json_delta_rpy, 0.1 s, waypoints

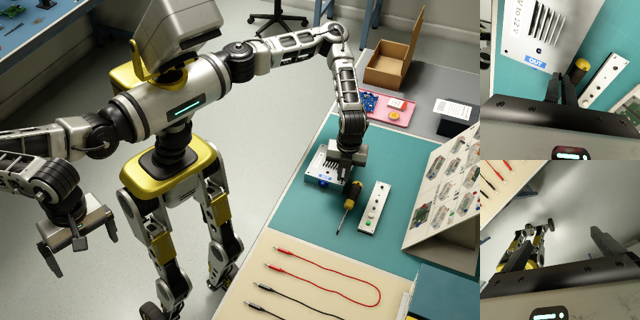R 310 -394 1199, 0 0 -100, 0 -100 0, 110. L 362 351 923, 0 0 -100, 82 57 0, 8. Base. Camera 936 -515 2005, -54 45 -71, 65 76 -2

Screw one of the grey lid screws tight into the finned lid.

{"right": {"position": {"x": 0.0, "y": 0.0, "z": -0.1}}, "left": {"position": {"x": 1.2, "y": 0.3, "z": -8.5}, "grip": 0.00}}
